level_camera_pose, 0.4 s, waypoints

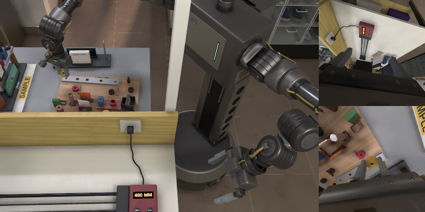R -419 1115 988, 0 100 0, -92 0 38, 33. L 198 842 346, -57 82 -3, 5 0 -100, 110. Base. Camera 1226, 3 81 59, 100 -4 0
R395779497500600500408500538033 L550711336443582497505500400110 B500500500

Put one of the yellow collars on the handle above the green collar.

R380759532500600500410500543020
